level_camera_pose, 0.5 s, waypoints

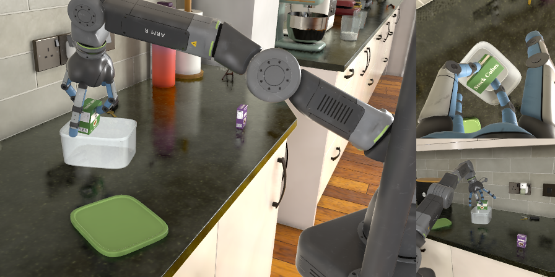R -255 350 986, -16 92 36, 97 21 -10, 30, tips 0 -23 146, 93 0 144, 0 23 146, -93 0 144. Camera 477, 2 39 92, 100 -4 0
R436587497484592536597521490030t500500500i500500500m500500500r500500500

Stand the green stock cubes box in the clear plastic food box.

R436603496484592536597521490015t500507497m500489495
